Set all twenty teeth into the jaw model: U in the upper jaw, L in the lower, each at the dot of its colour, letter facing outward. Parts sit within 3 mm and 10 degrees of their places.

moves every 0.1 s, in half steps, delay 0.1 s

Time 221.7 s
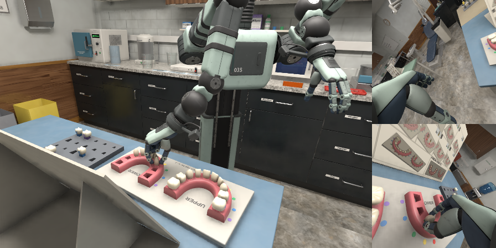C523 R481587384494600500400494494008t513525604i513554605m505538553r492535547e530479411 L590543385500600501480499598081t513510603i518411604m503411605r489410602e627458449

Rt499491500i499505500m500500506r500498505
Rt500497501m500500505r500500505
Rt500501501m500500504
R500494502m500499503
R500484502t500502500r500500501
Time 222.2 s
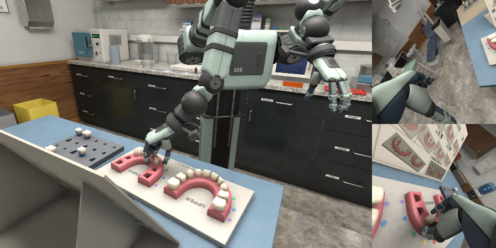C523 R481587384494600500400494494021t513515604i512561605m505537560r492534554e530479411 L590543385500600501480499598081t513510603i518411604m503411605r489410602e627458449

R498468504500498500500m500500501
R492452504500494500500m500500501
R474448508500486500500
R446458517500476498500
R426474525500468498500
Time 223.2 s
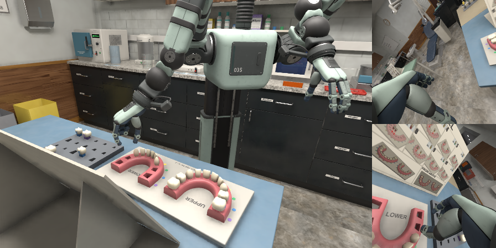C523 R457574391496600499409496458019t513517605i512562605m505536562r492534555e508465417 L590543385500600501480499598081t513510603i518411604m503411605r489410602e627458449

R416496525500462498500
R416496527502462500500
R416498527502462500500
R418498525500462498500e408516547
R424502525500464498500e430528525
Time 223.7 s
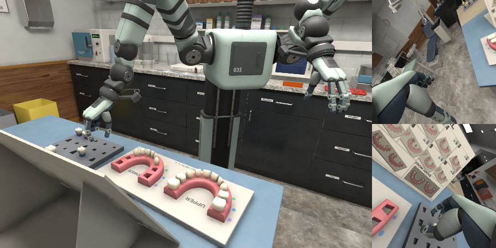C523 R434574398499600499428499430019t513517605i512562605m505536562r492534555e476463429 L590543385500600501480499598081t513510603i518411604m503411605r489410602e627458449

R432508523500466500500e440536515
R450516517500472500500
R470520510500480500500
R488520506500488500500
R498516504
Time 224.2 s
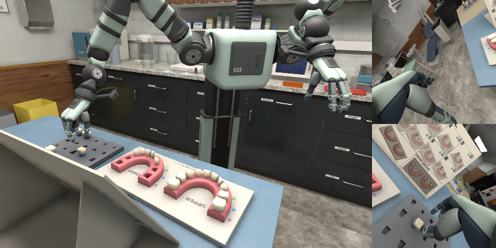C523 R418578402500600500450500413019t513517605i512562605m505536562r492534555e460471434 L590543385500600501480499598081t513510603i518411604m503411605r489410602e628458449

R502510502
hold
hold
hold
hold
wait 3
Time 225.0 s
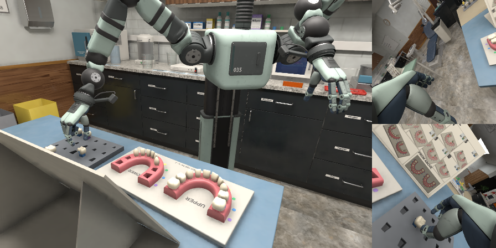C523 R418581402500600500452500412019t513517605i512562605m505536562r492534555e458473434 L590543385500600501480499598081t513510603i518411604m503411605r489410602e628458449

hold
hold
R504496502
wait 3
R502512504
R502524502
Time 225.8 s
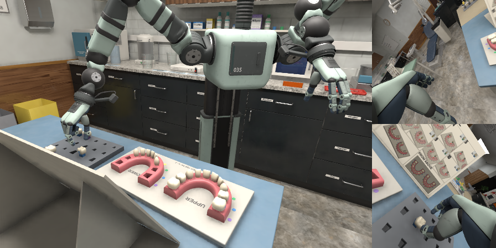C523 R418581402500600500452500412019t513517605i512562605m505536562r492534555e458473434 L590543385500600501480499598081t513510603i518411604m503411605r489410602e628458449

R502530502
R502530502500500502500
R502524504
R502514504
hold
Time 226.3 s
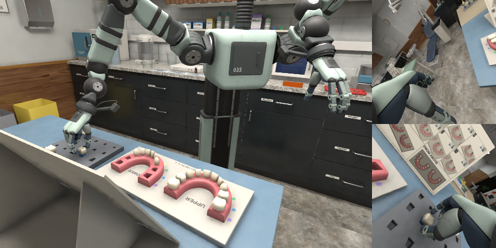C523 R418588402500600500452500412019t513517605i512562605m505536562r492534555e455478433 L590543385500600501480499598081t513510603i518411604m503411605r489410602e627458449

R502500502
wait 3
Rt499504500i500497500
Rt499505500i500496500
Rt500505500
Rt500505500i500496500
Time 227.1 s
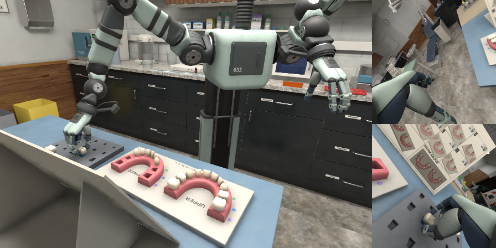C523 R418589402500600500452500412015t512520605i512560605m505536562r492534555e454479433 L590543385500600501480499598081t513510603i518411604m503411605r489410602e628458449

Rt500504500i500496500
Rt500504500i500496500
Rt500504500i500496500
Rt500502499i500498499
Rt501507498i501493498m500500499r500500499
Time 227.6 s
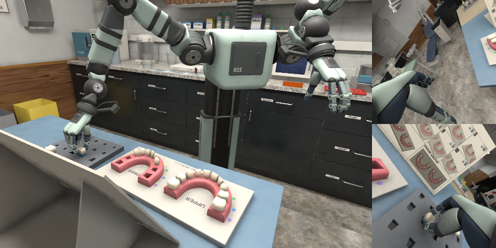C523 R418589402500600500452500412008t512525605i512556605m505536562r492534555e454479433 L590543385500600501480499598081t513510603i518411604m503411605r489410602e628458449

Rt501512496i502488496m500500497r500500497
R502490502t501514495i502487496
R502476502m500500497
R504462502500508500500t501513496m500500497r500500498
R504454502500520500500r500500498
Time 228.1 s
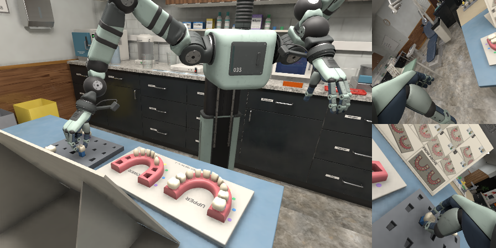C523 R418585402500600500450500413006t513526604i513555605m505536558r492534552e457475433 L590543385500600501480499598081t513510603i518411604m503411605r489410602e628458449

R506454500500530500500m500500497r500500498
R510460500500534500500
R514468500500536500500m500500497r500500498
R518472498500538500500
R522476498500538500500
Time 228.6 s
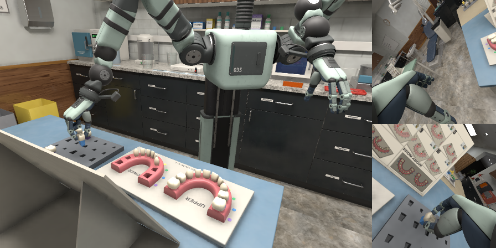C523 R421575401500600500426500433006t513526604i513555605m505536554r492534549e470466430 L590543385500600501480499598081t513510603i518411604m503411605r489410602e627458449

R526478496500538500500m500501499r500501498
R530480496500538500500
R532484496500538500500
R534488496500538500500
R534490496500538500500r499501499
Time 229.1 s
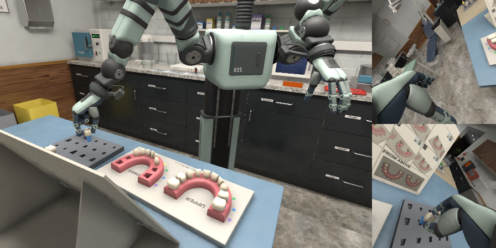C523 R429571400500600499407500463007t513526604i513555605m505537553r492535547e485463423 L590543385500600501480499598081t513510603i518411604m503411605r489410602e627458449

R534492494500536500500
R534494494500536500500
R534496494500538500500
R534498496500538500500
R534498496500538500500
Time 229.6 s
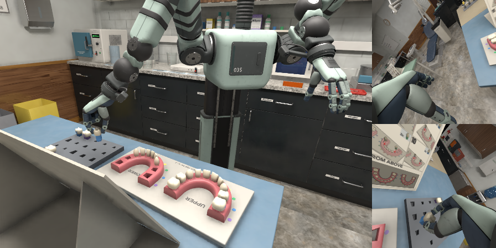C523 R436570398500600499400500493007t513526604i513555605m505537553r491536546e496464419 L590543385500600501480499598081t513510603i518411604m503411605r489410602e627458449

R534496494500538500500
R534496494500538500500
R534498494500536500500
R534498496500536500500
R534498494500538500500
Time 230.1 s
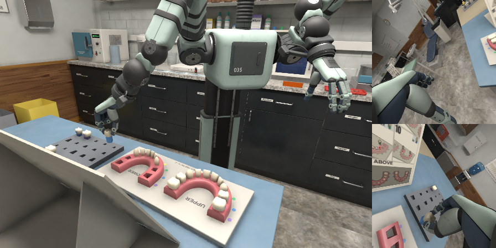C523 R446569395499600499405500531007t513526604i513555605m505537553r491536546e505466416 L590543385500600501480499598081t513510603i518411604m503411605r489410602e627458449

R534500494500538500500
R532502496500538500500
R532504496500536500500
R532506496500536500500
R528514496500534500500
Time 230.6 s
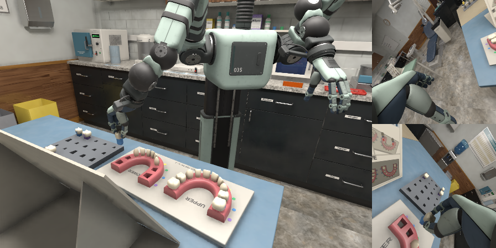C523 R455570393499600499421500562007t513526604i513555605m505537553r491536546e506469413 L590543385500600501480499598081t513510603i518411604m503411605r489410602e627458449

R522526498500530500500
R514532500498520500500
R506528502498510498500
R502520502
R500514504500500500500
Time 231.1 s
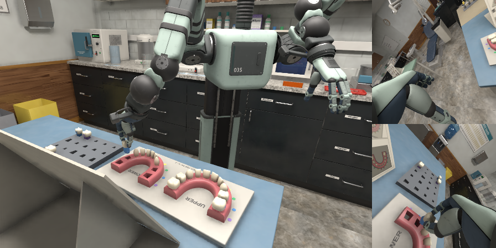C523 R458578392500600499432501573007t513526604i513555605m505537553r491536546e503474410 L590543385500600501480499598081t513510603i518411604m503411605r489410602e627458449

R500508502
R502502502
R502498502
hold
hold
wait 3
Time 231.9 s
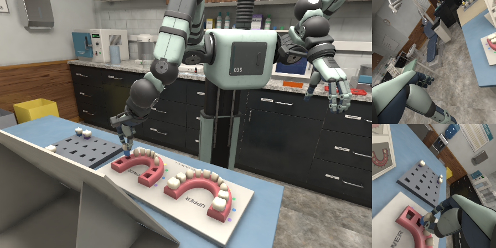C523 R458579392500600499432500573007t513526604i513555605m505537553r491536546e503475409 L590543385500600501480499598081t513510603i518411604m503411605r489410602e627458449

R502500502502498504500
R504504502504498506500
R504510502504498504500
R502514502502500502500
R500518502
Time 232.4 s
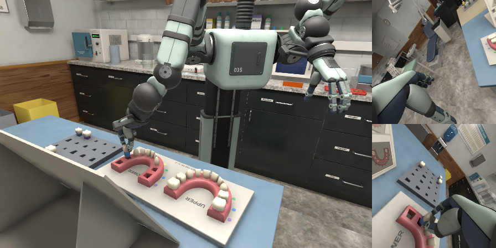C523 R458581392497600502431497572007t513526604i513555605m505537553r491536546e504478407 L590543385500600501480499598081t513510603i518411604m503411605r489410602e627458449

R500520502
R502520504
R502516502
R502510502
R500504502
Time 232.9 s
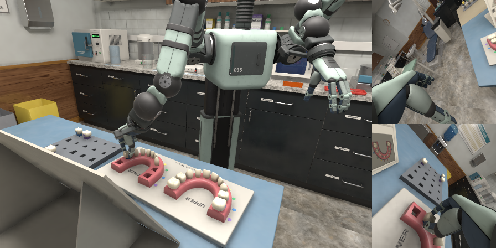C523 R458586392497600502431496573007t513526604i513555605m505537553r491536546e504481405 L590543385500600501480499598081t513510603i518411604m503411605r489410602e627458449

hold
R502500504
hold
hold
R500498502t501509497i502490497
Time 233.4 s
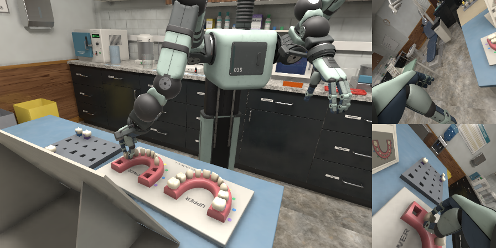C523 R458586392497600501431497573007t513526604i513555605m505537553r491536546e503482405 L590543385500600501480499598081t513510603i518411604m503411605r489410602e627457449

Rt500503499i500497499
Rt500499500i500501500
hold
Ri500501500
Rt500499500i500501500
Rt500497500i500503500
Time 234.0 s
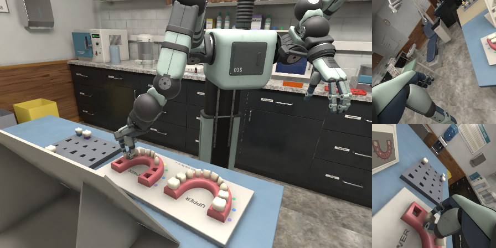C523 R458586392497600501431497573010t512524604i513557605m505537553r491536546e503482405 L590543385500600501480499598081t513510603i518411604m503411605r489410602e627458449

Rt500493500i500505500m500499503r500499503
Rm500500505r500499504
Rm500499506r500499504
R502496502m500500505r500499505
R502486502m500500504r501499504
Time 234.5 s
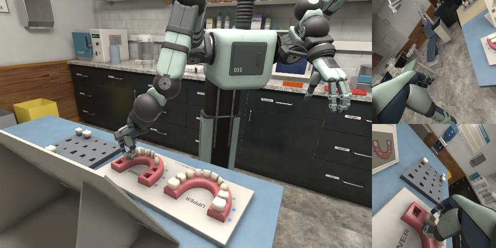C523 R458586392497600501431497573018t512518604i512561605m505536559r491534551e503482405 L590543385500600501480499598081t513510603i518411604m503411605r489410602e627458449

R500474504r501499504
R494456508500506500500m500500502
R484446516500514500500
R464452530498524500500
R444468547498532500500
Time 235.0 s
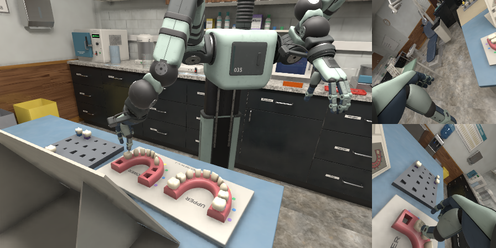C523 R455577394497600501437497577019t512517604i513562605m505536562r492533555e503476408 L590543385500600501480499598081t513510603i518411604m503411605r489410602e627457449

R435484553500538500500
R435492555500540500500
R435496555498540500500
R437496553498538500500
R437498555500538500500
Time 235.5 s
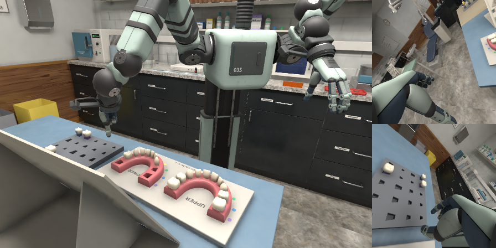C523 R436574410498600501471498596019t512517604i513562605m505536562r492533555e483474414 L590543385500600501480499598081t513510603i518411604m503411605r489410602e627458449

R437498555498538500500
R435498555498540500500
R435498555500540500500
R437498553500538500500
R437496553498538500500
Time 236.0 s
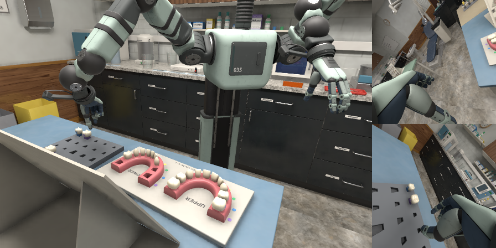C523 R420574422499600501503499600019t512517604i513562605m505536562r492533555e470478419 L590543385500600501480499598081t513510603i518411604m503411605r489410602e627458449

R437498553498538502500
R439500555498538502500
R441506553498538500500
R446512547500536500500
R462518532500526500500
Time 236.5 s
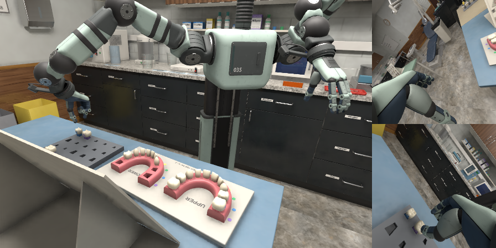C523 R402576437500600500541500591019t512517604i513562605m505536562r492533555e452489428 L590543385500600501480499598081t513510603i518411604m503411605r489410602e628458449

R480522520500518500500
R494520510
R500514504
R502506502498500502500
hold
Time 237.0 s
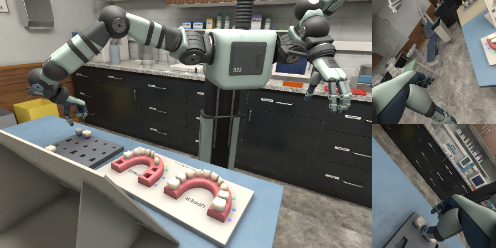C523 R399580439500600501548500588019t512517604i513562605m505536562r492533555e448495430 L590543385500600501480499598081t513510603i518411604m503411605r489410602e628458449

hold
hold
hold
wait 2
R502512502
R502526502
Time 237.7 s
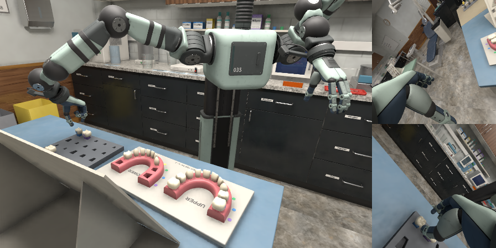C523 R399581439499600500548501587019t512517604i513562605m505536562r492533555e448495430 L590543385500600501480499598081t513510603i518411604m503411605r489410602e628458449

R500532502502500498500
R500530502
R502524502500500500500
R504516504
hold
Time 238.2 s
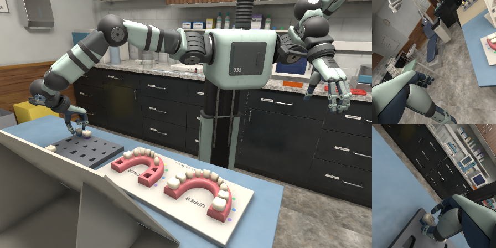C523 R399589439500600501549499587019t512517604i513562605m505536562r492533555e447501430 L590543385500600501480499598081t513510603i518411604m503411605r489410602e628458449

hold
R502498502
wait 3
Rt500503500i500498500
Rt500504500i500497500
Ri500497500
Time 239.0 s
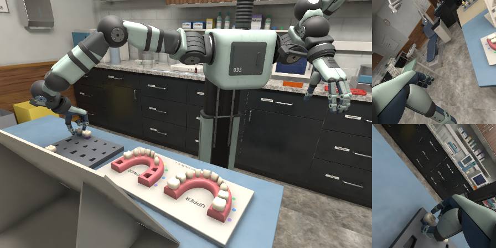C523 R399589439500600501548499587016t512519604i513560605m505536562r492533555e446501430 L590543385500600501480499598081t513510603i518411604m503411605r489410602e628458449

Rt500503500i500496500
Rt500503500
Rt500503500i500497500
Rt500503500i500497500
Rt500503500i500497500
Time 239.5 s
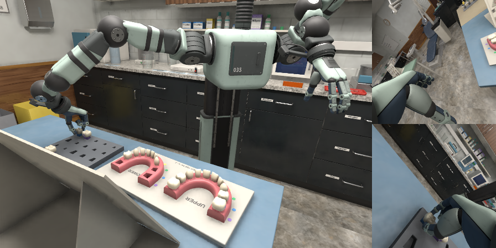C523 R399589439500600501548499587010t513524604i513556605m505536562r492533555e446501430 L590543385500600501480499598081t513510603i518411604m503411605r489410602e628458449

Rt500503500i500496500
Rt500501500i500499500
Rt501506498i501494498m500500499r500500499
Rt501512496i502489496m500500497r500500497
R502490502t501513496i502488496
R502474502i502488496m500500497
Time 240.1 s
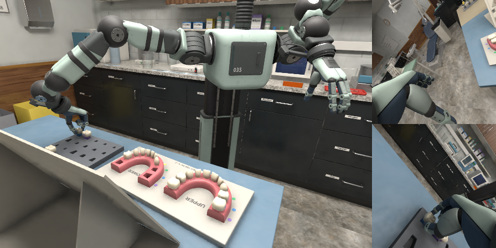C523 R399589439500600501548499587007t513526604i513554605m505536560r492534553e446501430 L590543385500600501480499598081t513510603i518411604m503411605r489410602e628458449

R506454500500494500500m500500497r500500498
R510436496500486500500r500500498
R524430486500478500500m500500497r500500498
R544436472500468500500i501489497r500500498
R560454461500462500500
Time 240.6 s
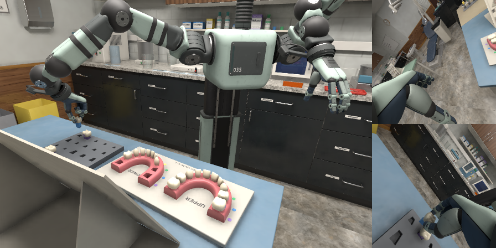C523 R404574435500600500534500594007t513525604i513554604m506536556r492534550e454486427 L590543385500600501480499598081t513510603i518411604m503411605r489410602e628458449

R566474455500462500500m500500498r500501498e566446469
R566488453500462500500
R566494453500462500500
R564496455500462500500m500501499r499501499
R566498455500462500500
